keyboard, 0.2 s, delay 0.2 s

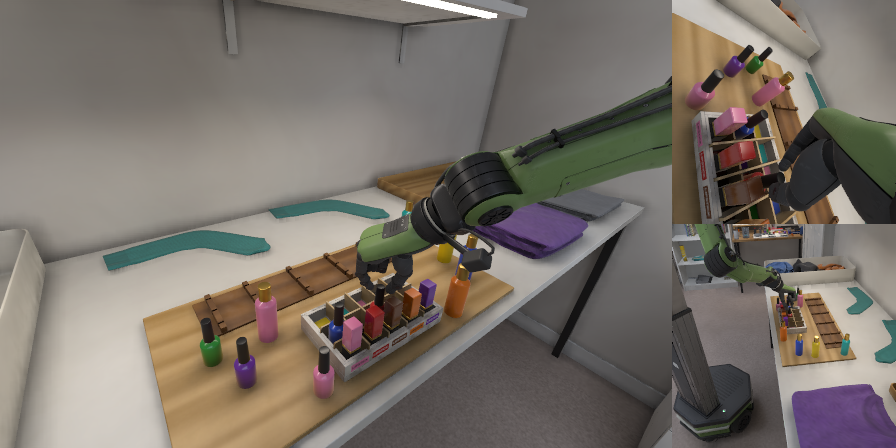R 82 313 406, 6 96 27, -97 0 23, 9, tips 16 30 124, 15 63 126, 7 44 66, -11 41 60. Base. Camera 418, 2 45 89, 100 -3 0

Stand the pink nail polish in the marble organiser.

> a15 r10 s22 i1 q3 x1 middle 0 0 2
